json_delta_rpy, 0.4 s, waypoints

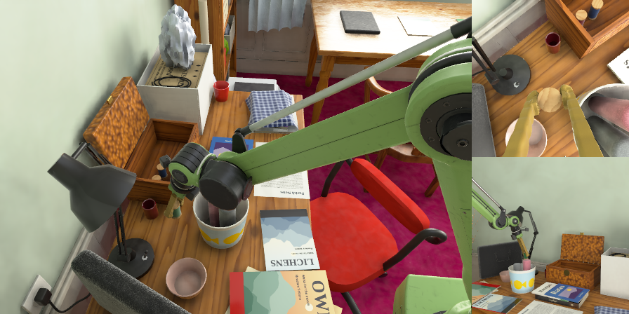R 768 -313 205, 31 -17 -94, -46 -89 1, 32. Camera 536 238 1006, 7 -69 -72, -100 -10 0

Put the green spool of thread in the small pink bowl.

{"arm": {"position": {"x": -38.8, "y": 113.4, "z": -15.2}, "rotation": {"roll": 0.5, "pitch": 0.1, "yaw": 10.3}, "grip": 0.30}}
